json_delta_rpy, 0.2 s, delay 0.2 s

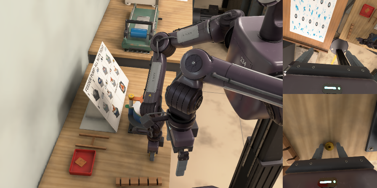R 376 -109 15, 0 0 -100, -25 -97 0, 44. L 415 299 541, 0 0 -100, 0 -100 0, 110. Base. Camera 611 836 1245, -13 -74 -66, -99 14 4

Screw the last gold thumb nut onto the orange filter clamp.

{"right": {"grip": 0.03}}
